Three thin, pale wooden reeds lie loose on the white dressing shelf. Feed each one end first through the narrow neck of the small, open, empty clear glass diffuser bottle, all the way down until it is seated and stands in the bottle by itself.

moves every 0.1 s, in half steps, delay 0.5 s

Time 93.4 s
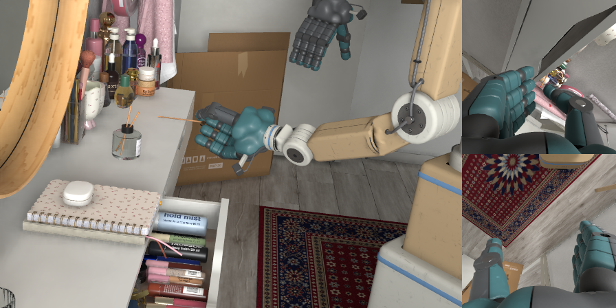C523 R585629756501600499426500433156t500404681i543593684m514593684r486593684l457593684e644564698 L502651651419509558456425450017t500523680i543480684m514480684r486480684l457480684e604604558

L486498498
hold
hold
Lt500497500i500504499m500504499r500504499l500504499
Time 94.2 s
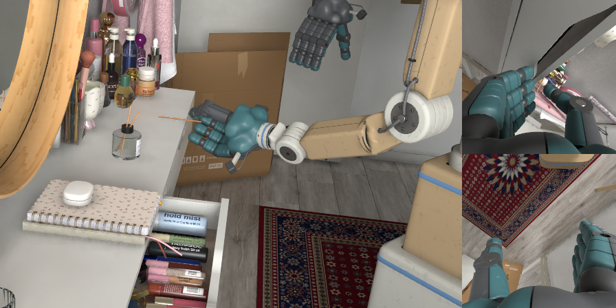C523 R585629756501600499426500433156t500404681i543593684m514593684r486593684l457593684e644564698 L498650651419509558456425450017t500523680i543480684m514480684r486480684l457480684e601604558

Lt500495500i500504500m500504500r500504500l500504500
Lt500495500i500504500m500504500r500504500l500504500
Lt500495500i500504500m500504500r500504500l500504500
Lt500498500i500500501m500500501r500500501l500500501
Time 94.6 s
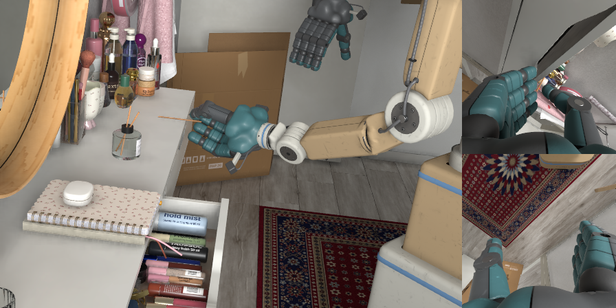C523 R585629756501600499426500433156t500404681i543593684m514593684r486593684l457593684e644564698 L498650651419509558456425450008t500519680i543485683m514485683r486485683l457485683e601604558

Lt500497499i500501500m500501500r500501500l500501500
Lt500496498m500501499
Li500501499r500501499l500501499
Li500502499m500503499r500502499l500502499
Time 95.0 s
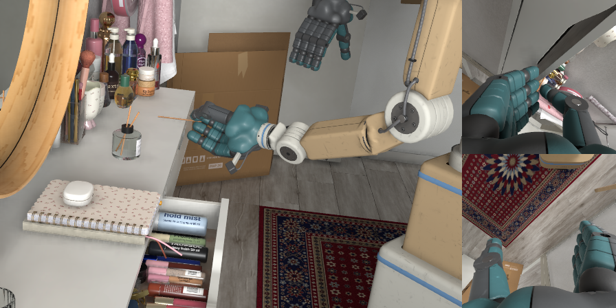C523 R585629756501600499426500433156t500404681i543593684m514593684r486593684l457593684e644564698 L498650651419509558456425450000t500515680i543490683m514490683r486490683l457490683e601604558

L502500499t500497499
L502490499
L502480499
L502472499
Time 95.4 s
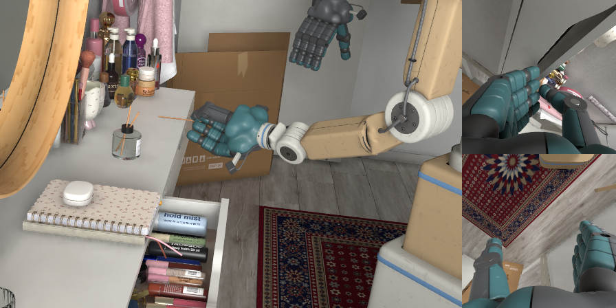C523 R585629756501600499426500433156t500404681i543593684m514593684r486593684l457593684e644564698 L498650651419509558456425450000t500512680i543491683m514491683r486491683l457491683e601604558

L502468499
L502472499
L503480498
L502488499501500502500
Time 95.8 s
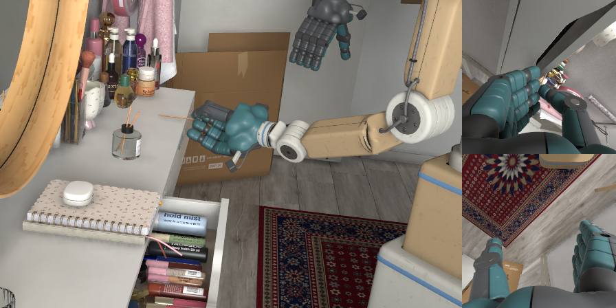C523 R585629756501600499426500433156t500404681i543593684m514593684r486593684l457593684e644564698 L498648651419509558456425450000t500512679i543492683m514492683r486492683l457492683e602604558

hold
hold
hold
L499492496499498496500
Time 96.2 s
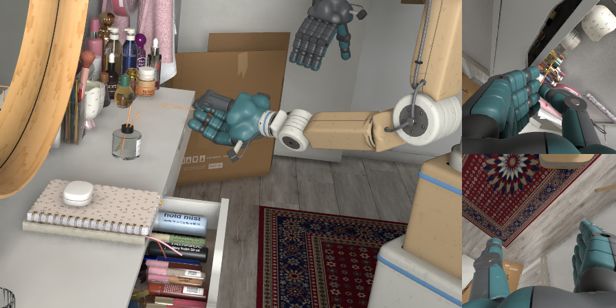C523 R585629756501600499426500433156t500404681i543593684m514593684r486593684l457593684e644564698 L498642651419509558456425450000t500512680i543492683m514492683r486492683l457492683e604604556

L499484496500496490500
L502478499502494489500
L500480497502494489500
L499480496502496489500
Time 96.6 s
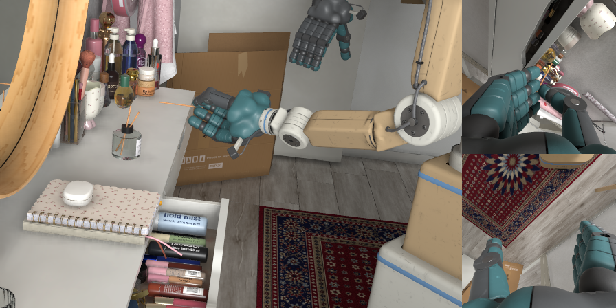C523 R585629756501600499426500433156t500404681i543593684m514593684r486593684l457593684e644564698 L498641651419509558456425450000t500512680i543492683m514492683r486492683l457492683e605604556

L500482493500496490500
L499482491500496490500
L499484491502496489500
L498482494502496489500
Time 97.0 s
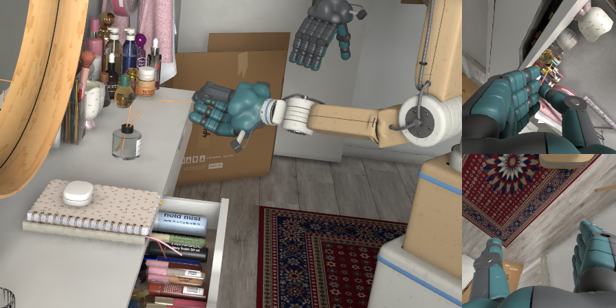C523 R585629756501600499426500433156t500404681i543593684m514593684r486593684l457593684e644564698 L498637651418514556453429448000t500512680i543492683m514492683r486492683l457492683e607604555

L496476491502494486500
L494462485502490479500
L490452480503490473500
L486444478503490470500
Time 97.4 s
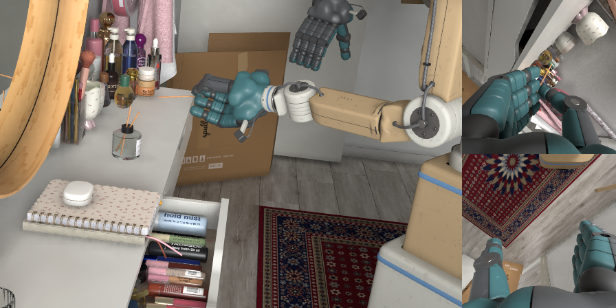C523 R585629756501600499426500433156t500404681i543593684m514593684r486593684l457593684e644564698 L497632649418520553448433447000t500512680i543492683m514492683r486492683l457492683e609604555

L483440476504488468500
L481442474503486466500
L477442472503486466500
L473442470504486468500
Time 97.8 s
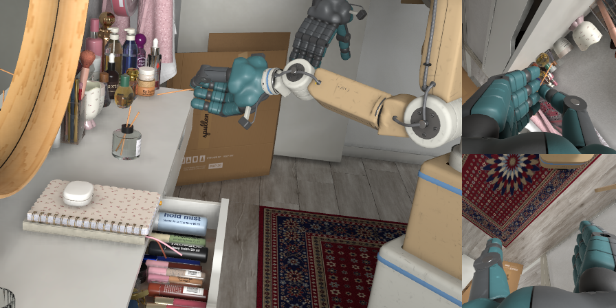C523 R585629756501600499426500433156t500404681i543593684m514593684r486593684l457593684e644564698 L496627647418529550444440443000t500512680i543492683m514492683r486492683l457492683e609604554

L471444467504486468500
L468446462503486466500
L467450457503486466500
L465452454503484466500
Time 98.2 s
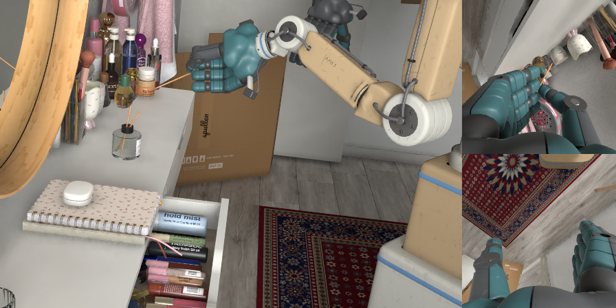C523 R585629756501600499426500433156t500404681i543593684m514593684r486593684l457593684e644564698 L492613641425549544435458437000t500512680i543492683m514492683r486492683l457492683e599604552

L462454451503484466500
L461460442503486466500
L459466433503486466500
L457472420503486466500
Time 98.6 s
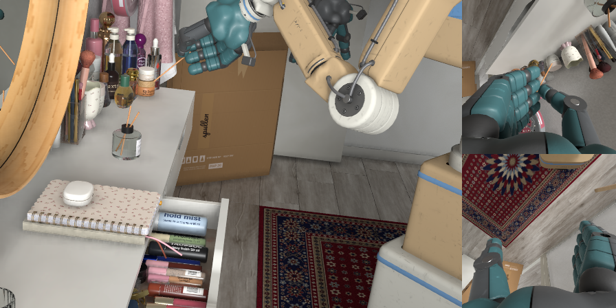C523 R585629756501600499426500433156t500404681i543593684m514593684r486593684l457593684e644564698 L486602634436566539433475430000t500512680i543492683m514492683r486492683l457492683e571598545

L457484413502486469500
L458502407505486472500
L461524415504488475500
L469548436503492483500
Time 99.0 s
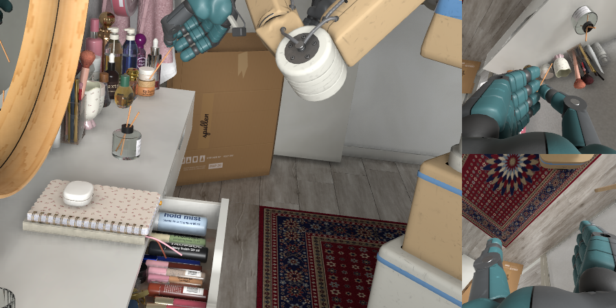C523 R584629756501600499426500433156t500404681i543593684m514593684r486593684l457593684e644564698 L479594623451580534436493424000t500512680i543492683m514492683r486492683l457492683e544578532

L477564457500496493500
L488560477
L495542486500500500500
L501520494500500500500
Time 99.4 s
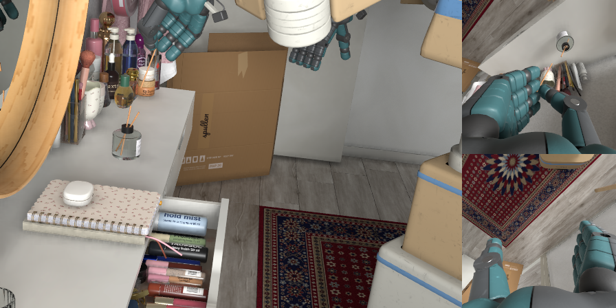C523 R585629756501600499426500433156t500404681i543593684m514593684r486593684l457593684e645564698 L471592607465588532443507418000t500512680i543492683m514492683r486492683l457492683e532551513

hold
hold
hold
hold
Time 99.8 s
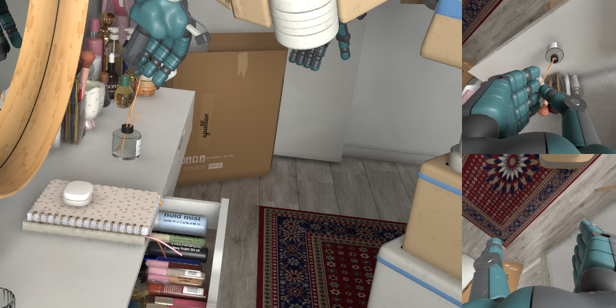C523 R584629756501600500426500433156t500404681i543593684m514593684r486593684l457593684e645564699 L465605597472591532446513417000t500512680i543492683m514492683r486492683l457492683e535551510

hold
hold
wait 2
L504498499
L506498501
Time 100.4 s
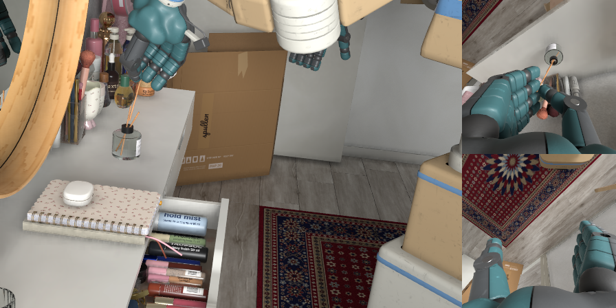C523 R584629756501600500426500433156t500404681i543593684m514593684r486593684l457593684e645564698 L464606597472591532446513417000t500512680i543492683m514492683r486492683l457492683e535553510

hold
Lt500498500m500503499
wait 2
L502500499
hold
L502504499
L500508497
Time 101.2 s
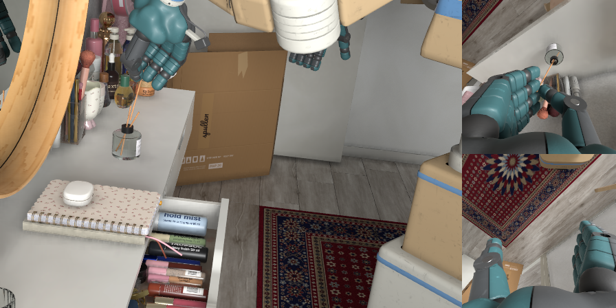C523 R585629756501600500426500433156t500404681i543593684m514593684r486593684l457593684e645564698 L465606597472591532446513417000t500512680i543492683m514492683r486492683l457492683e535553510

L500510497
L501510494
L501510494
L502510496
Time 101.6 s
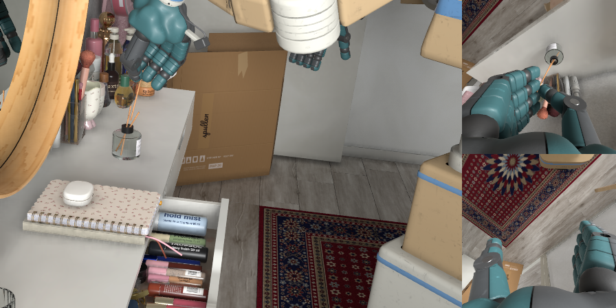C523 R585629756501600500426500433156t500404681i543593684m514593684r486593684l457593684e645564698 L464606597472591532446513417000t500512680i543492683m514492683r486492683l457492683e535553510

L502510496
L502510496
L502510496
L502510496
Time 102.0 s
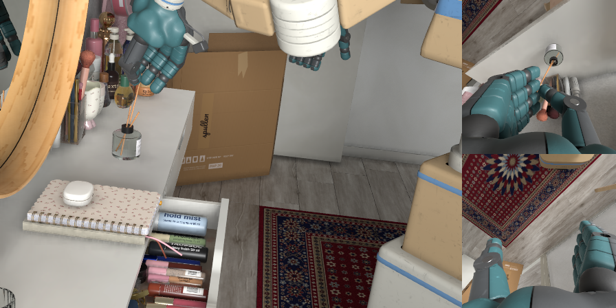C523 R585629756501600500426500433156t500404681i543593684m514593684r486593684l457593684e645564698 L464608597472591532446513417000t500512680i543492683m514492683r486492683l457492683e536554510

L500510497
L500512497
L502510496
L502510496
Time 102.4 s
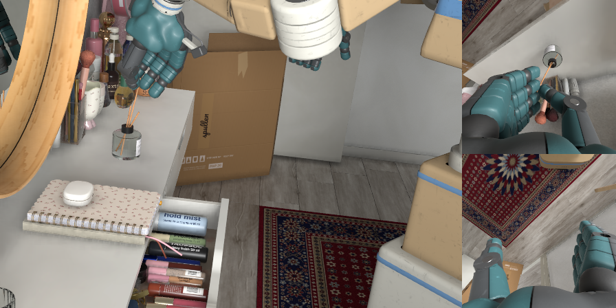C523 R585629756501600500426500433156t500404681i543593684m514593684r486593684l457593684e645564698 L463610596472591532446513417000t500512680i543492683m514492683r486492683l457492683e537555511

L502510496
L502512496
L502512496
L501510494
